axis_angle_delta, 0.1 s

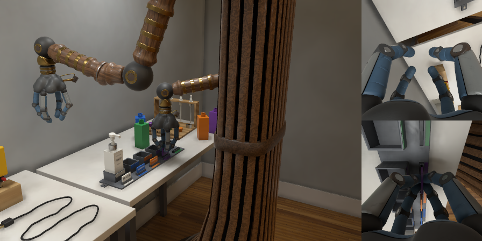R 329 -45 60, 0 1 -100, -71 70 1, 7, tips 0 -13 179, 15 0 178, 1 14 179, -13 -1 178. L 614 363 281, 0 -1 -100, -91 -43 0, 50, tips 0 35 178, 34 0 179, 0 -35 179, -35 0 179. Base. Camera -549 1271 698, 49 -82 -30, -86 -52 0

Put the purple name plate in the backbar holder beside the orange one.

right position: 0.1 -0.2 -0.4; rotation: 1.00 0.07 0.00 3.9; gripper: 0.0; thumb: 0.1 0.6 -0.3; index: -0.8 -0.5 -0.4; middle: -0.4 -0.8 -0.4; ring: 0.7 0.2 -0.4
left position: 0.0 0.0 0.0; rotation: 0.98 0.19 0.01 0.1; gripper: 5.1; thumb: 0.0 0.0 0.0; index: 0.0 0.0 0.0; middle: 0.0 0.0 0.0; ring: 0.0 0.0 0.0
base: 0.0 0.0 0.0
